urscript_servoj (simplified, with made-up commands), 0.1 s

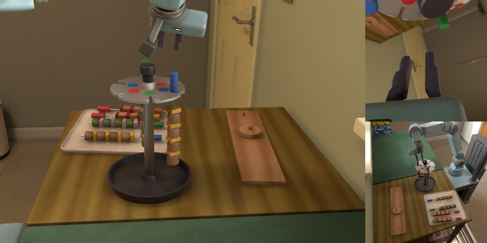R joints 6 18 24 70 -1 101 -94, 527 203 318, -2 62 -79, -98 15 14, 23. Torso joints 510. Base. Camera 473 -604 510, 11 90 -42, 99 -11 2
servoj([0.1059, 0.3173, 0.4153, 1.2258, -0.0242, 1.7555, -1.6465])
rq_move(175)
set_torso([0.510])
set_base([0.000, 0.000, 0.0000])

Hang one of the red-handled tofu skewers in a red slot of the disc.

servoj([-0.0428, 0.2728, 0.3767, 1.2807, -0.0168, 1.5770, -1.2945])
set_base([0.000, 0.000, -0.0001])
